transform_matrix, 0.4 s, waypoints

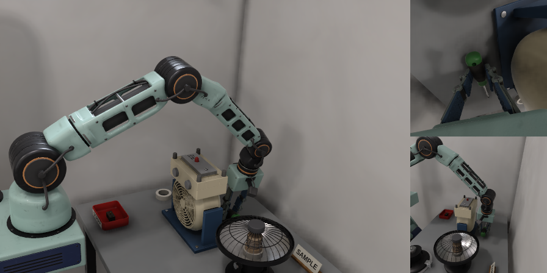R 611 92 36, -6 27 -96, -100 1 7, 32. Base. Camera -111 -945 841, 47 79 -40, 87 -48 7
matrix: -0.024 -0.998 -0.064 0.611 -0.963 0.005 0.270 0.092 -0.269 0.068 -0.961 0.036; gripper: 0.032
base: 0.000 0.000 0.000

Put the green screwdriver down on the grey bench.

matrix: -0.024 -0.998 -0.066 0.611 -0.965 0.006 0.262 0.091 -0.261 0.070 -0.963 0.030; gripper: 0.030
